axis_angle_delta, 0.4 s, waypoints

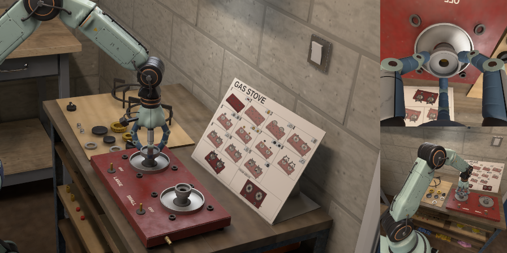R 473 -250 104, 2 0 -100, 37 93 0, 53, tips 0 -34 146, 30 17 146, -31 17 146. Base. Camera -149 -1677 988, 42 79 -46, 90 -44 7

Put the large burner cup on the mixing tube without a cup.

position: -0.1 0.0 -0.5; gripper: 3.8; thumb: 0.0 1.0 -0.3; index: -1.3 -0.6 -0.4; middle: 1.3 -0.7 -0.4
base: 0.0 0.0 0.0
